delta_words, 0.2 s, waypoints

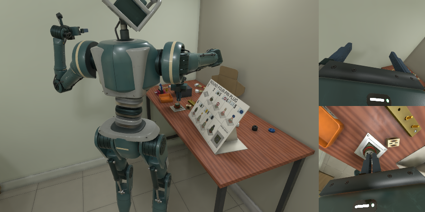R 124 598 1270, -1 100 2, 95 1 -31, 6. L -514 114 1280, 8 7 99, 100 -2 -8, 110. Base. Camera 674, -1 46 89, 100 3 0

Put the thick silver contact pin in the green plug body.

R left 1 down 6 tipaway 0 close 6 B500500500
